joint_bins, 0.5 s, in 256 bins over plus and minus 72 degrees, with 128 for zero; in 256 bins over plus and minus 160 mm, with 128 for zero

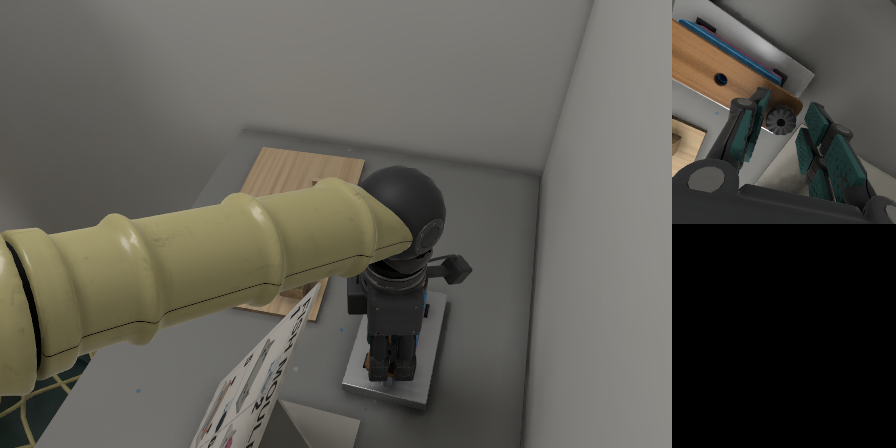R joints 117 39 48 86 113 69 39, 848 -297 96, 1 0 -100, -7 -100 0, 40. Torso joints 613. Camera 772 -684 711, 3 70 -71, 100 -7 -2

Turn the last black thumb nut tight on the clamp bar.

122 132 138 128 121 134 31 90 128
